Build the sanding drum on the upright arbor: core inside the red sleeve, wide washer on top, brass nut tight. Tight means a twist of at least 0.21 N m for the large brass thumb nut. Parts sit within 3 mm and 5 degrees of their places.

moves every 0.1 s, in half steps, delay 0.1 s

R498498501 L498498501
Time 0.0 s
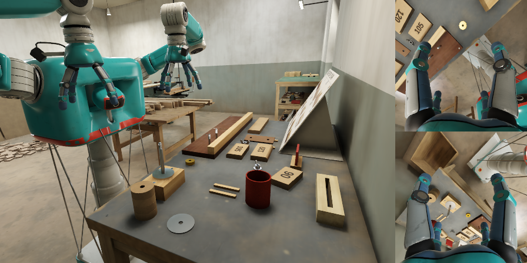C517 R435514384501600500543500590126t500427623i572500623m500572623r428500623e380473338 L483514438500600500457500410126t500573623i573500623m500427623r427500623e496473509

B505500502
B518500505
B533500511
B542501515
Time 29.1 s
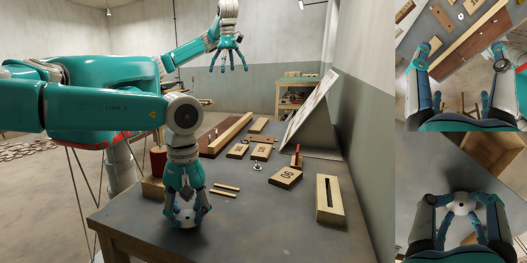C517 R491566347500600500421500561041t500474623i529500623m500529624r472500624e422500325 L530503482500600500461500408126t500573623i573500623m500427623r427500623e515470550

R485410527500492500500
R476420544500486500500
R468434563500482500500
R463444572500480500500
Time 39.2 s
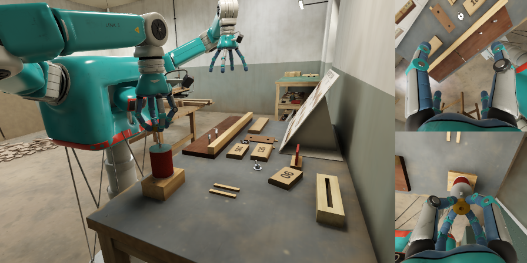C517 R474532382500600500411500455026t500481622i520500622m500520623r481500623e425487328 L530504482500600500461500408126t500573623i573500623m500427623r427500623e515470550

R498496501
hold
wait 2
R498500501
R498504501
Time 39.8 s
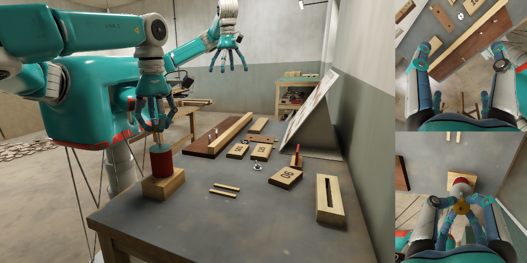C517 R473532382500600500411500455026t500481622i520500622m500520623r481500623e425487328 L530504482500600500461500408126t500573623i573500623m500427623r427500623e515470550

R498508501
R498508501
R498508501
R498508501
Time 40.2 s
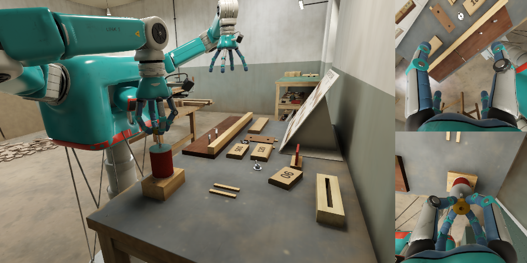C517 R474535382500600500411500455026t500481622i520500622m500520623r481500623e426488328 L530504482500600500461500408126t500573623i573500623m500427623r427500623e515470550

R498510501
R498510501t500511495
R498508501
R498508501
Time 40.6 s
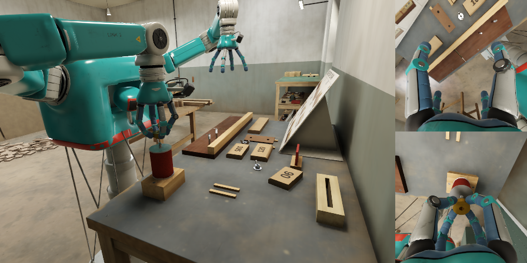C517 R474537382500600500411500455026t500481623i520500622m500520623r481500623e426489328 L530504482500600500461500408126t500573623i573500623m500427623r427500623e515470550

R497508500
R497508500
R498508501
R498508501
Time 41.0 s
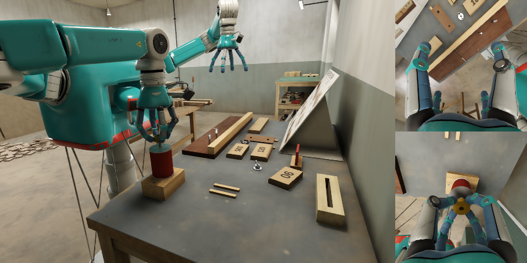C517 R473540382500600500411500455026t500481623i520500622m500520623r481500623e426491328 L530504482500600500461500408126t500573623i573500623m500427623r427500623e515470550

R498508501
R498508501m499482492
R498508501
hold
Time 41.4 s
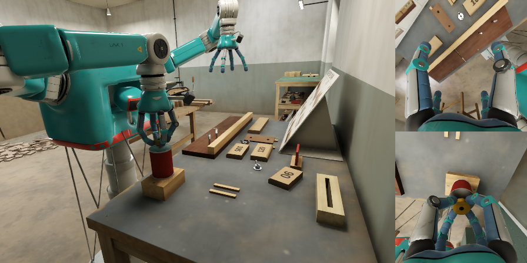C517 R473542383500600500411500455026t500481623i520500622m500520623r481500623e426492328 L530504482500600500461500408126t500573623i573500623m500427623r427500623e515470550

hold
R497500500500510500500t500512495i483501492m499482491r518501491
R499500498500522500500i483501492m499481491r519501491
R500500500500540500500t500513494m499481490
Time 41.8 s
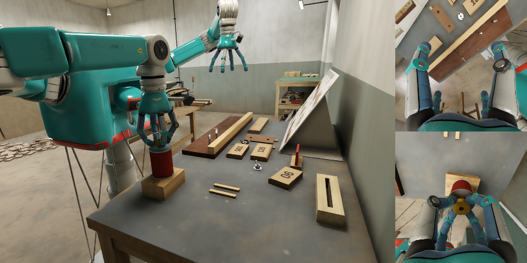C517 R473542383500600500409500459026t500481623i520500622m500520622r481500623e426492327 L530504482500600500461500408126t500573623i573500623m500427623r427500623e515470550

R498500501500560500500m499481490e500488503
R498500501498584501500
R500500500498602501500
R500500500500608500500
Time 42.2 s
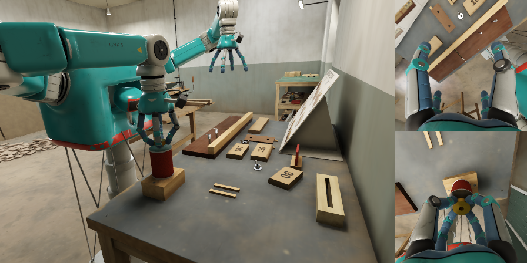C517 R474542383500600500400500509025t500481623i520500622m500520622r481500623e426490328 L530504482500600500461500408126t500573623i573500623m500427623r427500623e515471550

R497500500500610500500
R497500500500612500500
R500500500498612501500
R500500500500610503500e501488502
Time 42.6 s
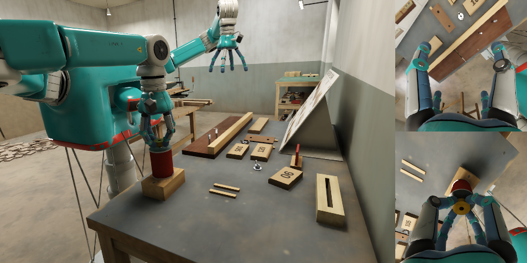C517 R474542382501600500439501579025t500481623i520500622m500520622r481500623e426489328 L530504482500600500461500408126t500573623i573500623m500427623r427500623e515471550

R500500500501610502500
R499500498500612500500
R497500500498610501500
R498500501498610501500
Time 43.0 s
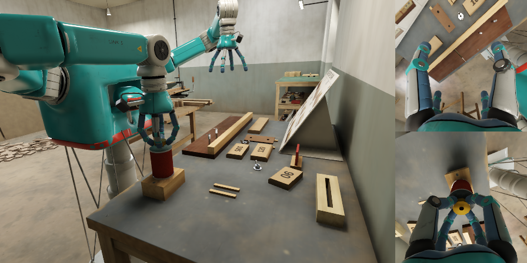C517 R474542382500600500517500599025t500481623i520500622m500520622r481500623e425487328 L529504482500600500461500408126t500573623i573500623m500427623r427500623e515470550

R500500500500610500500e500490503
R499500498500610500500m499482491
R497500500500610500500
R497500500500610500500
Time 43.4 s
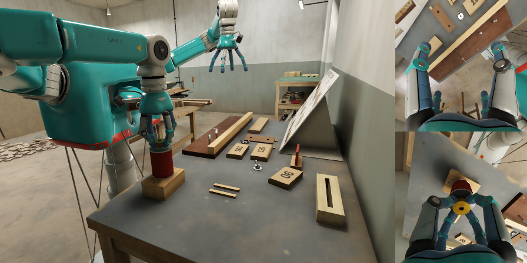C517 R474542382500600500584500555025t500481623i520500622m500520622r481500623e425485328 L529504482500600500461500408126t500573623i573500623m500427623r427500623e515470550

R497500500500610500500e497486502
R497500500500610500500
R497500500501610502500
R497500500501610502500
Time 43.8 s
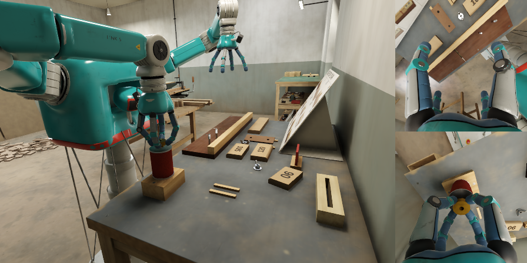C517 R474542382501600500597499476025t500481623i520500622m500520622r481500623e424482329 L529504482500600500461500408126t500573623i573500623m500427623r427500623e515470550

R498500501498610501500
R498500501498610501500
R498500501500610500500e501490504
R497500500500610500500
